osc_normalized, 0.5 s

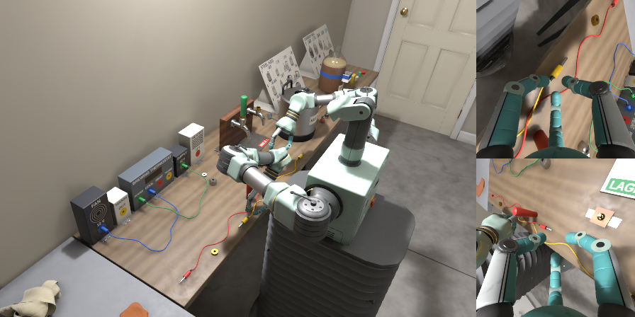R 416 -325 142, 14 63 -76, -16 -74 -65, 36, tips 0 -26 147, 23 13 147, -23 13 147. L 349 -14 44, 14 63 -77, 16 75 64, 24, tips 0 20 146, 17 -10 147, -17 -10 147. Base. Camera -147 964 1105, 40 -70 -59, -85 -53 5

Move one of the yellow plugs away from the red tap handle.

[0.001, 0.002, 0.001, 0.000, 0.000, 0.000, 0.49, 0.000, 0.000, 0.000, 0.000, 0.000, 0.000, 0.000, 0.000, 0.000, 0.017, 0.090, -0.132, 0.001, 0.001, 0.031, 0.67, 0.000, 0.000, 0.000, 0.000, 0.000, 0.000, 0.000, 0.000, 0.000, 0.000, 0.000, 0.000]
